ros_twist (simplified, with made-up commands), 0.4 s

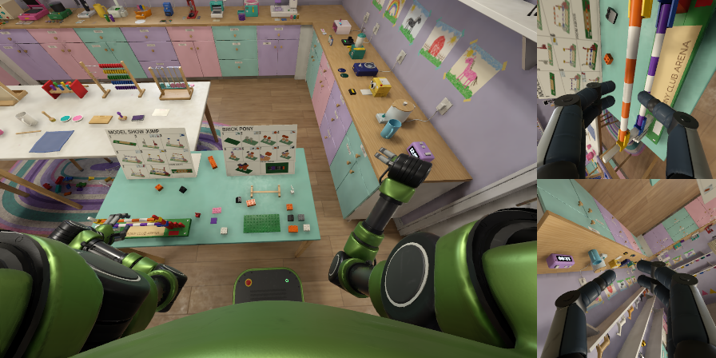R 515 -472 1156, 83 -12 -54, 37 85 38, 29, tips 0 -24 146, 12 22 147, -12 22 146. L 382 617 921, 71 2 -70, -70 1 -71, 30, tips 0 24 145, 12 -23 147, -12 -23 147. Base. Head -2 58. Camera 102 -2 1694, 53 -2 -85, -4 -100 0

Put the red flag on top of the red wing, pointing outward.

right_twist: {linear: {x: 0.000, y: 0.000, z: 0.000}, angular: {x: 0.00, y: 0.00, z: 0.00}}
right_gripper: {position: 0.028}
right_thumb: {thumb_x: 0.000, thumb_y: 0.000, thumb_z: 0.000}
right_index: {index_x: 0.000, index_y: 0.000, index_z: 0.000}
right_middle: {middle_x: 0.000, middle_y: 0.000, middle_z: 0.000}
left_twist: {linear: {x: -0.002, y: -0.075, z: 0.126}, angular: {x: 0.33, y: -0.29, z: 0.74}}
left_gripper: {position: 0.031}
left_thumb: {thumb_x: 0.000, thumb_y: 0.000, thumb_z: 0.000}
left_index: {index_x: 0.000, index_y: 0.000, index_z: 0.000}
left_middle: {middle_x: 0.000, middle_y: 0.000, middle_z: 0.000}
cmd_vel: {linear: {x: 0.000, y: 0.000}, angular: {z: 0.000}}
head: {pan: 0.00, tilt: 0.00}
